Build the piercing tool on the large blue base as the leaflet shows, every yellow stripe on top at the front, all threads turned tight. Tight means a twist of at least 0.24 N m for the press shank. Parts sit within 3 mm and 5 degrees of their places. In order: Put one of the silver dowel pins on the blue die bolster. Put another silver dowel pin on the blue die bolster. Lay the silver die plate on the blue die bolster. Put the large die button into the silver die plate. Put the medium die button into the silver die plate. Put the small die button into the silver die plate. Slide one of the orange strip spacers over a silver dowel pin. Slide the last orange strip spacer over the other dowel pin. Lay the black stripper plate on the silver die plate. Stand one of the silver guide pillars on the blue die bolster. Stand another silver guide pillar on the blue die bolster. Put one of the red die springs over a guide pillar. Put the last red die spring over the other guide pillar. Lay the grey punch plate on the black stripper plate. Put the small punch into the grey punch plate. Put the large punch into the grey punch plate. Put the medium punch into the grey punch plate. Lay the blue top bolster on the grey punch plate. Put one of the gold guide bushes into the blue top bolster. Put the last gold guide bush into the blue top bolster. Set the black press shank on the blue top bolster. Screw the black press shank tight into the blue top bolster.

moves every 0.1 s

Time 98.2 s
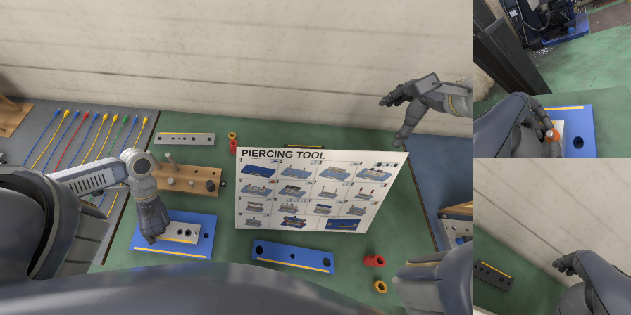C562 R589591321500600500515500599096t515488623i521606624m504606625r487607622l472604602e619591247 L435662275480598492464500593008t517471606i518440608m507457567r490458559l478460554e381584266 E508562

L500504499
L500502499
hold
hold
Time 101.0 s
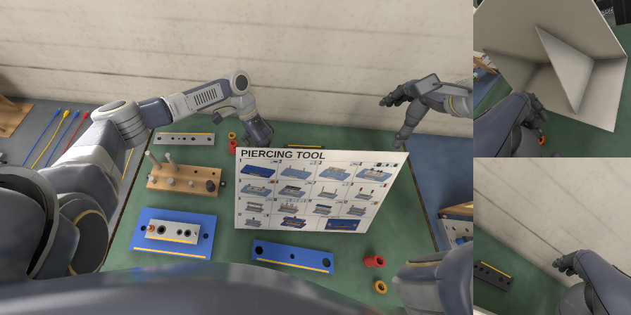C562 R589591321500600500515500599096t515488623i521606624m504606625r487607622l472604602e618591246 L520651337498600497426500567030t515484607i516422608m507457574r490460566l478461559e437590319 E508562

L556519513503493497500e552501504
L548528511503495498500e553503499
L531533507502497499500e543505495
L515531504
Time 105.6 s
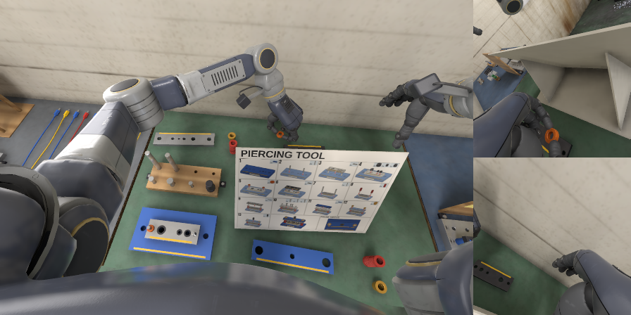C562 R588591321500600500515500599096t515488623i521606624m504606625r487607622l472604602e618591246 L534628338500600501422500563008t517471606i518439608m507456567r490459560l479460554e447580324 E508562

L483445483t500497499m500499498r499499498l500499498e479482504
L479449479i501505498m500500497e477482503
L476453474m500500497r500499498l500499498e475483501
L471458469r500499498e470488497
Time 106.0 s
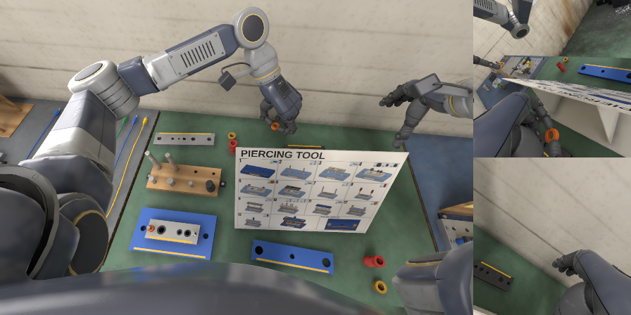C562 R589591321500600500515500599096t515488623i521606624m504606625r487607622l472604602e618591246 L524606328500600501422500563008t518470607i519439608m507456564r490458558l478458552e436572325 E508562

L466465466e468491494
L463474463499502500500e467495491
L461481459499504500500e467500488
L459489458499506500500e468504485
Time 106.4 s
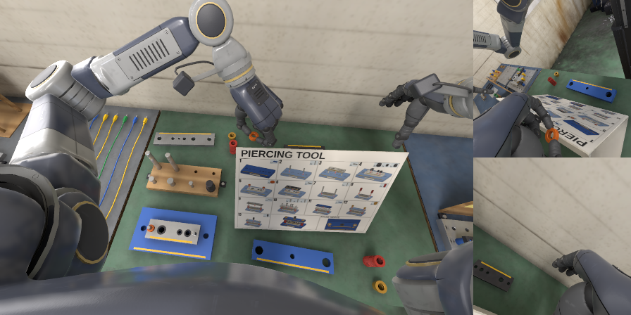C562 R589591321500600500515500599096t515488623i521606624m504606625r487607622l472604602e618591246 L508595311500600501424500566008t518470607i519439608m507456563r490457557l478458552e421570321 E508562

L459496457499508500500e468508482
L459503457499510500500e469513479
L459509458499511500500e471516476
L460517459499511501500e472520472
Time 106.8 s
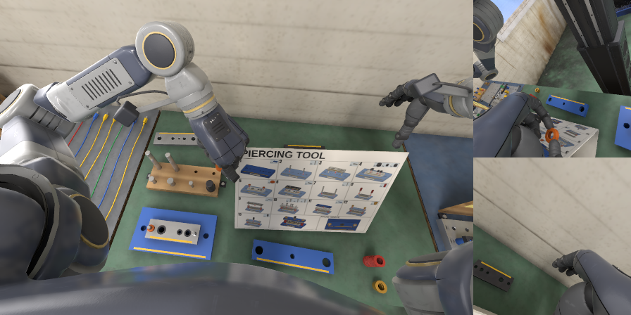C562 R589591321500600500515500599096t515488623i521606624m504606625r487607622l472604602e618591246 L490598293500600501435500576008t518470607i519439608m507456563r490457557l478458552e407575312 E508562

L463524460499510501500e472524467
L466532464499510500500e475528461
L470538468499511500500e478528458
L475544473500511500500e482525457
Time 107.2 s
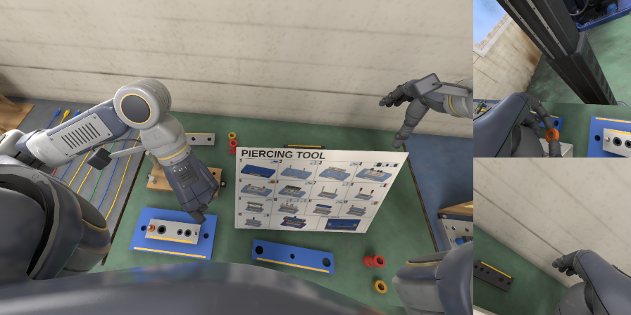C562 R589591321500600500515500599096t515488623i521606624m504606625r487607622l472604602e618591247 L476613279500600500447500585008t518470607i519439608m507456563r490457557l478458552e395586295 E508562

L480549478500510500500e485520458
L485553483500510500500e489515464
L488554487500509500500e493509473
L492553491500507500500
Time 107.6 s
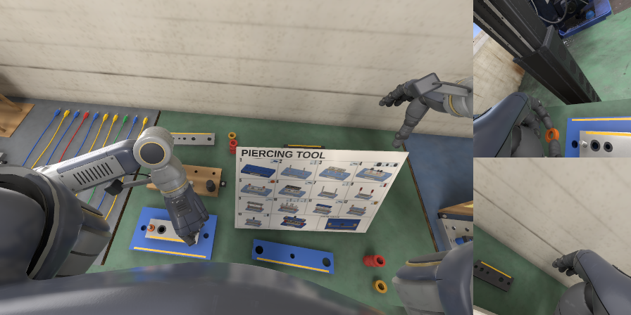C562 R589591321500600500515500599096t515488623i521606624m504606625r487607622l472604602e618591247 L469637272500600500460500592008t518470607i519439608m507456563r490457557l478458552e390593279 E508562

L495550494500505500500
L497540496
L498530498500501500500
L499520499
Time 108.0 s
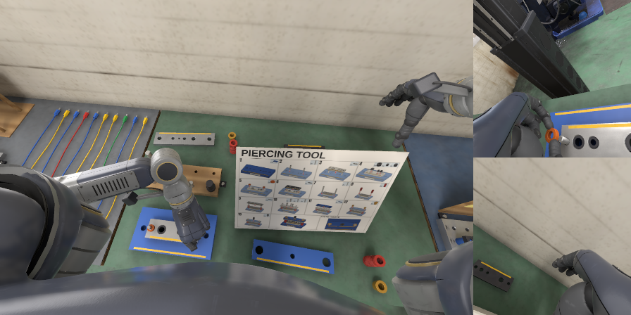C562 R589591321500600500515500599096t515488623i521606624m504606625r487607622l472604602e618591247 L468653271500600500463500593008t518470607i519439608m507456563r490457557l478458552e390595275 E508562

L500512499
L500506499t500499499i500505497m500499499
Lt500501499i500504498m500500501
Lm500500502r500501502l500501501
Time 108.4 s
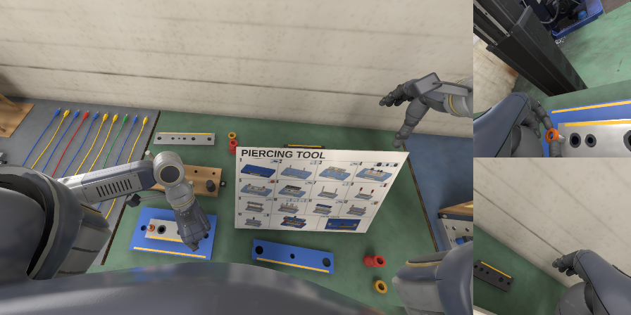C562 R589591321500600500515500599096t515488623i521606624m504606625r487607622l472604602e618591247 L468656271500600500463500593009t518471607i518439608m507455564r490457557l478458552e390596275 E508562

Lm500501504r500501503l500501502
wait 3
L500500499m500500501r500500501l501500501
hold
hold
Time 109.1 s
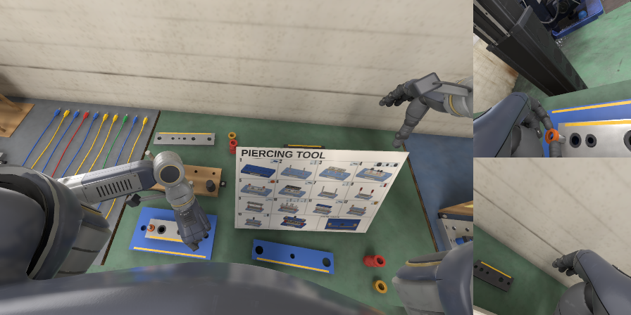C562 R589591321500600500515500599096t515488623i521606624m504606625r487607622l472604602e618591247 L469656271500600500463500593009t518472606i518440608m507456568r490458560l479459554e390596275 E508562

L500502498
L500504498
L500505498
L500505498
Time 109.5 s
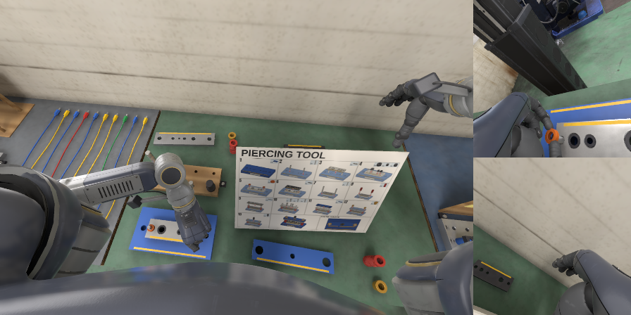C562 R589591321500600500515500599096t515488623i521606624m504606625r487607622l472604602e618591247 L469658271500600500463500593009t518472606i518440608m507456568r490458560l479459554e391597275 E508562

L500505499
hold
L500501499
hold
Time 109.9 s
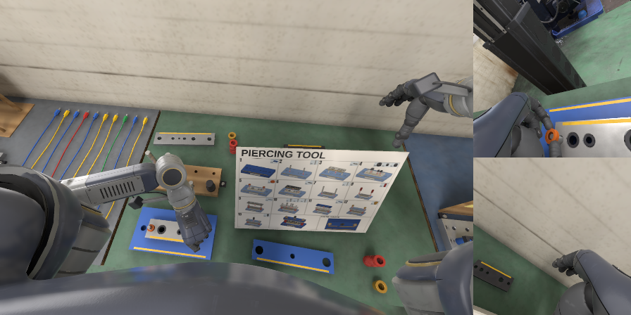C562 R589591321500600500515500599096t515488623i521606624m504606625r487607622l472604602e618591247 L469659271500600500463500593009t518472606i518440608m507456568r490458560l479459554e391597275 E508562

hold
L499500499
L499501499
L499503499
L500505499
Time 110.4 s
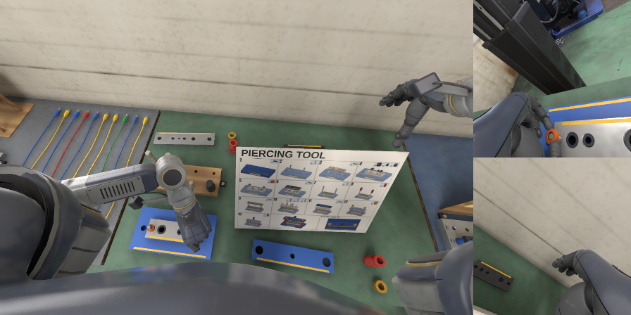C562 R589591321500600500515500599096t515488623i521606624m504606625r487607622l472604602e618591247 L469660271500600500463500593009t518472606i518440608m507456568r490458560l479459554e391597275 E508562

L500507499
L499508499
L499506499
L500504499
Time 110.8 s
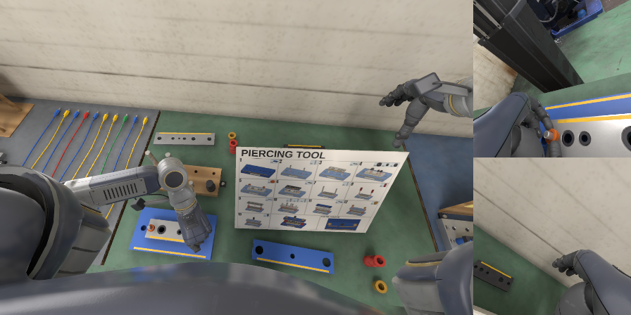C562 R589591321500600500515500599096t515488623i521606624m504606625r487607622l472604602e618591247 L469663271500600500463500593009t518472606i518440608m507456568r490458560l479459554e391598275 E508562

hold
hold
hold
Li500501499
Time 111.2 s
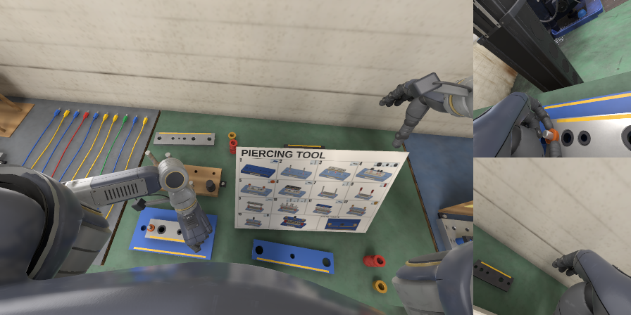C562 R589591321500600500515500599096t515488623i521606624m504606625r487607622l472604602e618591247 L469663271500600500463500593009t518472606i518440608m507456568r490458560l479459554e391598275 E508562

L500499499t500499500i500501500
L500498499t500502500i500498500
L500497499t500503500i500497500
L499493499t500505501i500496500
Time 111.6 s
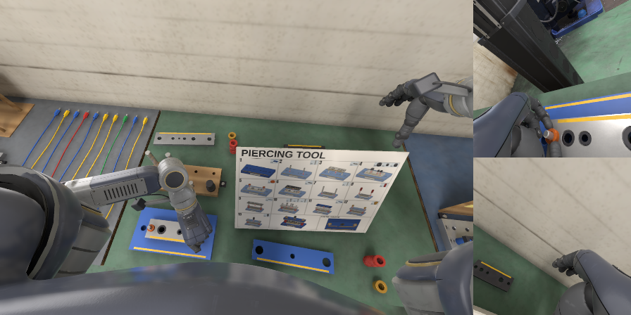C562 R589591321500600500515500599096t515488623i521606624m504606625r487607622l472604602e619591247 L469662271500600500463500593012t518473606i518438608m507456568r490458560l479459554e391598275 E508562

L499488499t499507500i499491500m500500502r500500501l500501501
L500479500t499504500i499492500m500500504r500501503l500500502
L500473500m500500505r500502503l500500502
L499477499r500501503l500500502
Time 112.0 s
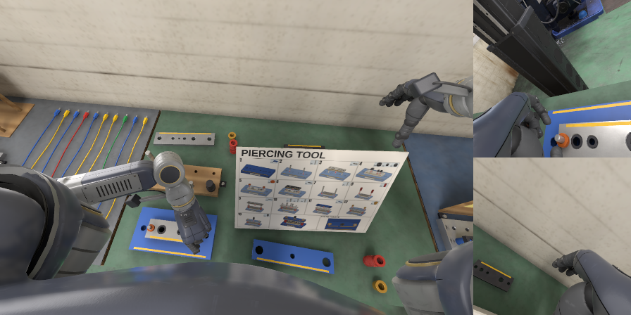C562 R589591321500600500515500599096t515488623i521606624m504606625r487607622l472604602e618591247 L469654271500600500463500593022t517479607i517429608m507456571r490459563l478460556e390596276 E508562

L499485499m500500502r500500502l500500502
L499492499m500500501r500500502
Lr500500502l500500501
L500500499m500500501
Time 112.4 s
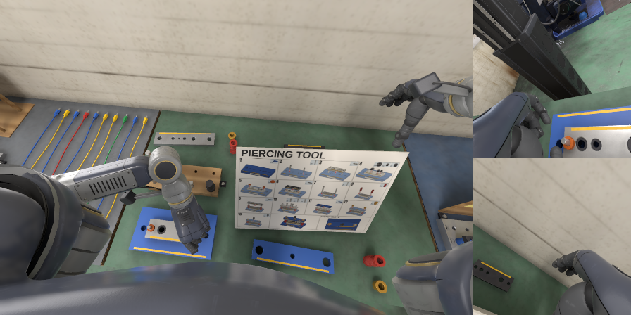C562 R589591321500600500515500599096t515488623i521606624m504606625r487607622l472604602e618591247 L469650271500600500463500593022t517479607i517429608m507456574r490460566l478460558e390595276 E508562

Ll500501501
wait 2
Lt504498501i499496502m500500501l501500500
Lt526484503i499479507m499501515r500501505l501500501
Lt544465496i501459507m497471546r498491535l500501513
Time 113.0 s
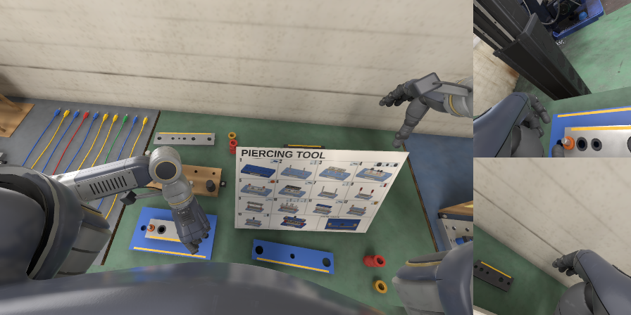C562 R589591321500600500515500599096t515488623i521606624m504606625r487607622l472604602e618591247 L469650271500600500463500593021t524475609i516422611m506457578r490460567l479461559e390595276 E508562

Lt545447482i507442493m497419544r494449554l493479540
Lt523440469i507453485m499398514r492404531l483437538
Lt496449469i508475486m501423486r495411501l478419510
Lt490469478i505489491r498445477l485441490
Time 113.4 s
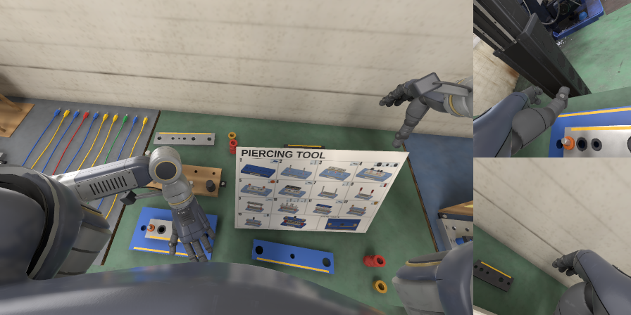C562 R589591321500600500515500599096t515488623i521606624m504606625r487607622l472604602e618591247 L469650271500600500463500593035t569410582i523362603m504360614r483376614l463405603e390595276 E508562

Lt495489490i502499500m500493494l496480490
Lt498506505i495521517m499521512r500502501l500498499
Lt493522515i491555529m499569515r502548520l502518511
Lt481536515i492580522m501596482r506590501l512558507
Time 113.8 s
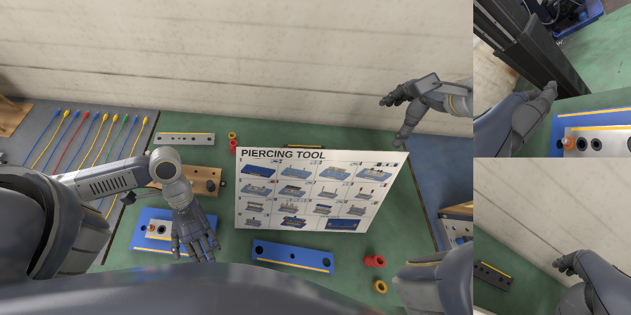C562 R589591321500600500515500599096t515488623i521606624m504606625r487607622l472604602e618591247 L469650271500600500463500593011t559406582i520381618m503380623r483372611l459387594e390595276 E508562

Lt469543503i497566508m503577455r507588462l518575478
Lt470536493i500537498m502535453r505551451l515555459
Lt481522493i501513498r502514468l509519462
Lt490511496i500504499l503501483
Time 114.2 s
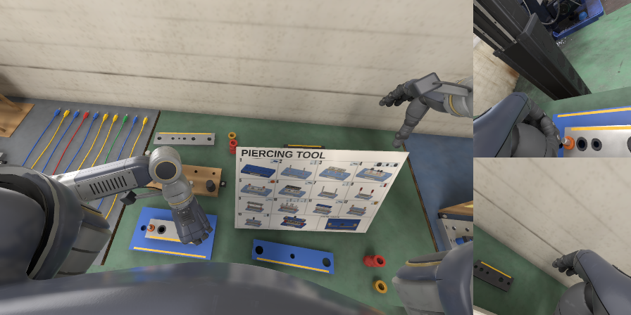C562 R589591321500600500515500599096t515488623i521606624m504606625r487607622l472604602e618591247 L469650271500600500463500593000t526451582i517446626m506456576r490460573l477461565e390595276 E508562

Lt496505498i500505499r500500494
L500496499t497503499
L500489499i501504499r500499496
L501477500e501499502
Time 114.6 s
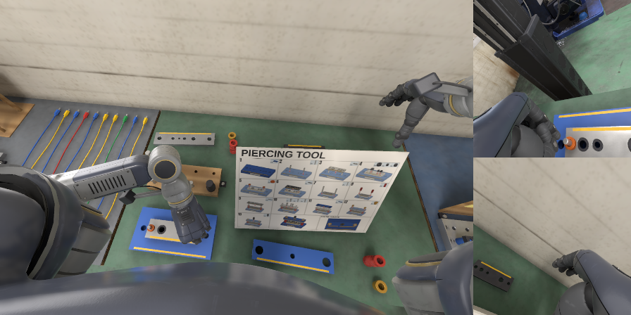C562 R589591321500600500515500599096t515488623i521606624m504606625r487607622l472604602e618591247 L469648271500600500463500593000t521456581i517451625m506456574r490460567l478461560e390594277 E508562

L502462501500499500500
L505450504499497500500
L509443508499495500500
L515442514498492499500e514491537
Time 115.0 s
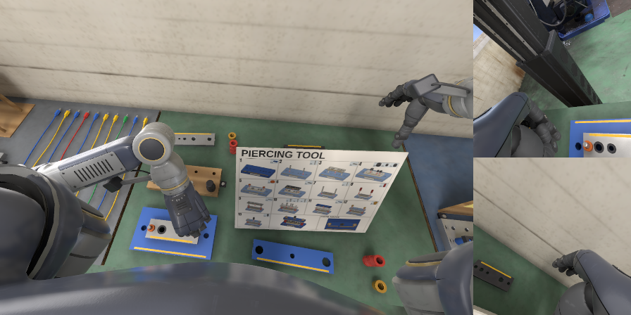C562 R589592321500600500515500599096t515488623i521606624m504606625r487607622l472604602e618591247 L471627273501600499459501591000t521456581i518452625m506456574r490459566l478461560e392594283 E508562

L522444520498490499500
L528449526497489499500
L534456531497487498500
L539465535497485498500e525477539
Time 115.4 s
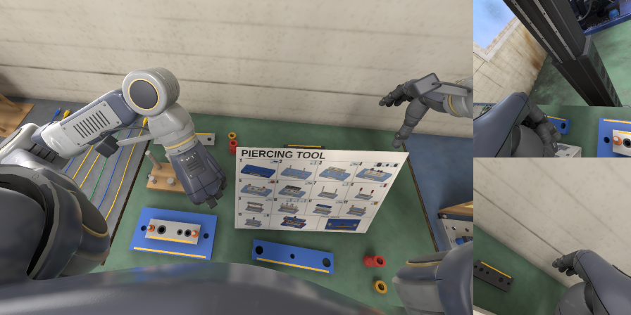C562 R589591321500600500515500599096t515488623i521606624m504606625r487607622l472604602e618591247 L483605284503600496445505583000t521456581i518452625m506456574r490459566l478461560e401586302 E508562

L543473538497485498500e527478535
L545480541497485497500e528484529
L547486543497485496500e529488524
L548493544498485496500e531491521
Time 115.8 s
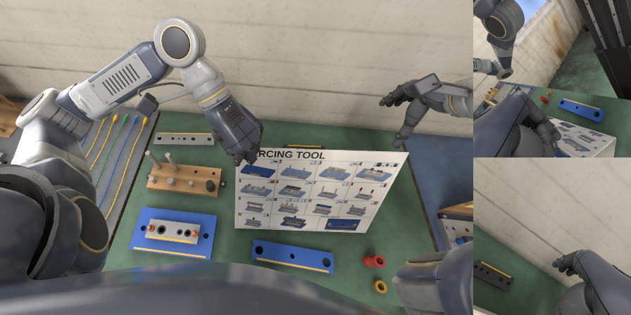C562 R589591321500600500515500599096t515488623i521606624m504606625r487607622l472604602e618591247 L503595301508599492428512569000t521456581i518452625m506456574r490459566l478461560e414578315 E508562

L548498545498484496500e530494517
L547504544498484496500e530497514
L546510543499485496500e530499512
L545517542500485496500
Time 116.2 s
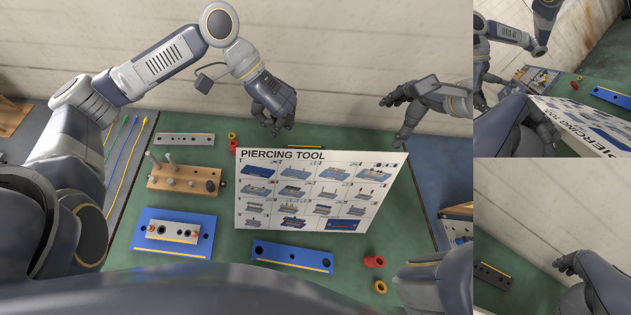C562 R589591321500600500515500599096t515488623i521606624m504606625r487607622l472604602e618591246 L524597320515598490415518550000t521456581i518452625m506456574r490459566l478461560e427577322 E508562

L543524541500484496500
L539533538499484496500
L535542534499484496500e523517498
L530550529500485496500e518521494
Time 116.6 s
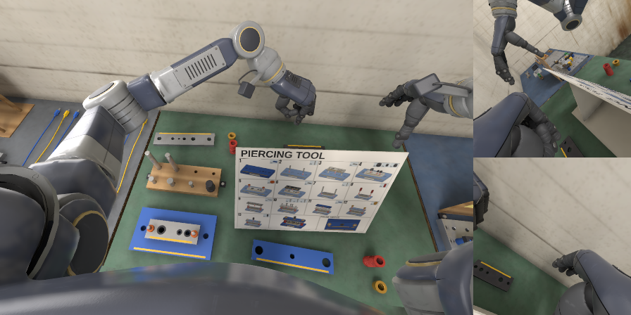C562 R589591321500600500515500599096t515488623i521606624m504606625r487607622l472604602e618591246 L543610337522597492407523529000t521456581i518452625m506456574r490459566l478461560e439582322 E508562

L524555524501486496500e516525491
L518560518501487497500e515529487
L514563514501489497500e514530484
L509563509501491498500e515528484
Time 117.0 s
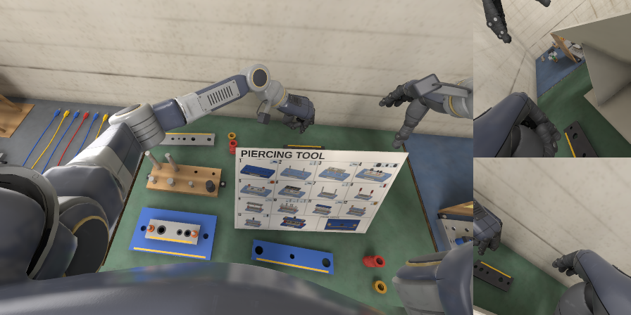C562 R589591321500600500515500599096t515488623i521606624m504606625r487607622l472604602e618591246 L552636345527596495405528512000t521456581i518452625m506456574r490459566l478461560e446594317 E508562

L505561506501494498500e515525484
L502553504501496499500
L500541501
L499529500501499500500
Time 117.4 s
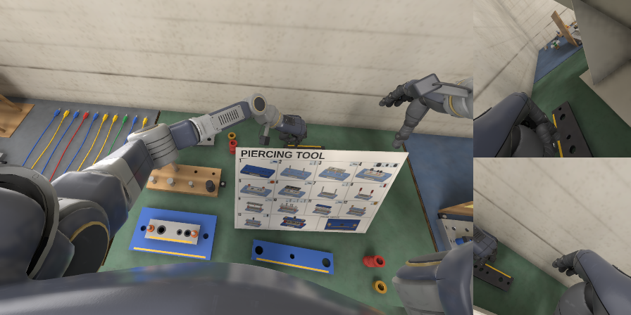C562 R588591321500600500515500599096t515488623i521606624m504606625r487607622l472604602e618591246 L554658348529596497404529506000t521456581i518452625m506456574r490459566l478461560e452602311 E508562

L499519499
L499510499
L498504499
hold
